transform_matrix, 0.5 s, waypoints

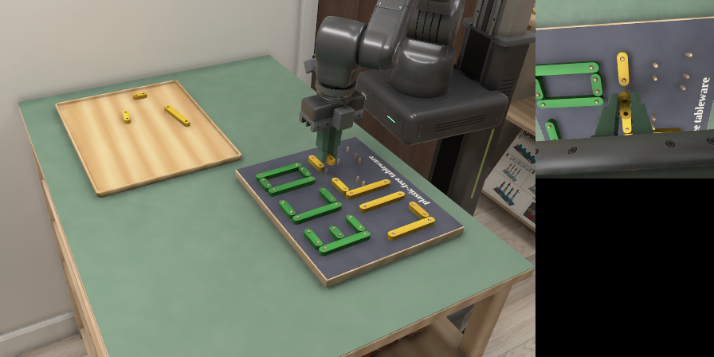R 466 261 68, 0 -1 -100, -99 -12 0, 13. Base. Camera 932 1029 654, -33 -74 -59, -92 39 3
matrix: 0.123 -0.992 0.005 0.466 -0.992 -0.123 -0.006 0.261 0.007 -0.004 -1.000 0.068; gripper: 0.013
base: 0.000 0.000 0.000

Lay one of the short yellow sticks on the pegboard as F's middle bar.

matrix: 0.097 -0.995 -0.002 0.418 -0.995 -0.097 -0.002 0.310 0.001 0.002 -1.000 0.054; gripper: 0.000
